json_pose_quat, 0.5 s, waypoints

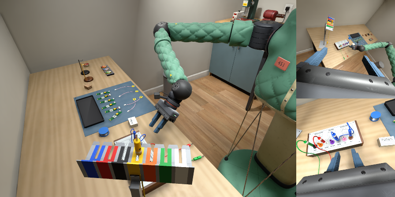R 739 -82 886, 67 12 -73, 16 -99 -1, 36. L 491 374 1367, 63 -56 -54, -54 -81 22, 110. Camera 905 470 1453, -21 -79 -58, -95 30 -6
{"right": {"position": [0.739, -0.082, 0.886], "rotation": [0.034, -0.928, -0.073, -0.363], "gripper": 0.036}, "left": {"position": [0.491, 0.374, 1.367], "rotation": [0.231, 0.854, -0.201, 0.421], "gripper": 0.110}}

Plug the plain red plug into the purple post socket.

{"right": {"position": [0.704, -0.060, 0.886], "rotation": [0.019, -0.981, -0.069, -0.180], "gripper": 0.080}, "left": {"position": [0.490, 0.374, 1.368], "rotation": [0.230, 0.854, -0.202, 0.422]}}
